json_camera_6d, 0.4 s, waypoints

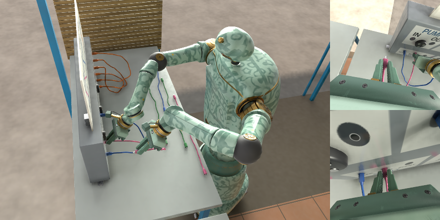R -267 143 1348, -62 65 44, -25 -70 67, 13. L -100 158 1133, -65 63 42, -24 -70 68, 13. Base. Camera 1157, 3 -70 -71
{"right": {"position": [-0.267, 0.143, 1.348], "rotation": [-0.743, -0.310, -0.593, -0.247, -0.697, 0.674], "gripper": 0.013}, "left": {"position": [-0.100, 0.158, 1.133], "rotation": [-0.725, -0.336, -0.601, -0.239, -0.696, 0.677], "gripper": 0.013}, "base": [0.000, 0.000, 0.000]}

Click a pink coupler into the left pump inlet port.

{"right": {"position": [-0.283, 0.146, 1.345], "rotation": [-0.726, -0.325, -0.606, -0.252, -0.694, 0.674], "gripper": 0.006}, "left": {"position": [-0.102, 0.160, 1.133], "rotation": [-0.727, -0.334, -0.600, -0.238, -0.697, 0.676], "gripper": 0.006}, "base": [0.000, 0.000, 0.000]}
